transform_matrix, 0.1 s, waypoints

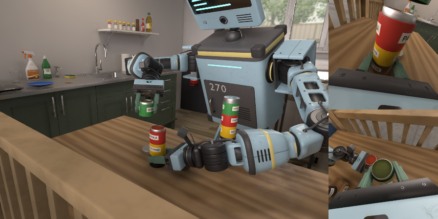R 562 -41 1027, 57 54 -61, 69 -72 1, 53. L 576 37 882, 23 -93 -29, -97 -25 1, 53. Base. Camera 1002 526 1236, -65 -70 -28, -74 68 2
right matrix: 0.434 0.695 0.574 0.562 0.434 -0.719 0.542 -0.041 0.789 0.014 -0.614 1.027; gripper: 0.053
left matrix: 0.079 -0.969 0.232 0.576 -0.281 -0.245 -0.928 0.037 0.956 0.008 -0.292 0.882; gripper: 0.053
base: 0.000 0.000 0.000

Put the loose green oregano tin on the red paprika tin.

right matrix: 0.435 0.691 0.577 0.568 0.430 -0.722 0.542 -0.006 0.791 0.012 -0.611 1.027; gripper: 0.041
left matrix: 0.084 -0.970 0.229 0.575 -0.289 -0.243 -0.926 0.037 0.954 0.012 -0.301 0.876; gripper: 0.041
base: -0.001 0.000 0.000
